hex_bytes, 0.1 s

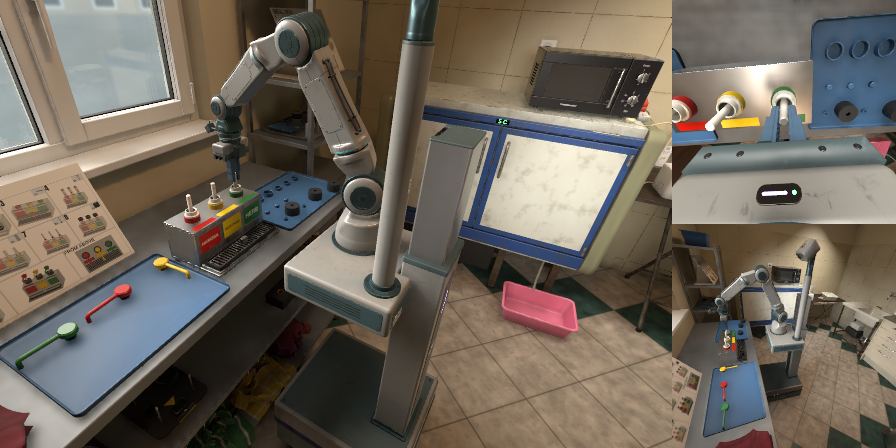R -307 487 1061, 0 100 -1, 46 0 89, 11. Base. Camera 1483, 2 52 85, 100 -5 0

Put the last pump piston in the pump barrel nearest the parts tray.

800800800800800800B87800800800
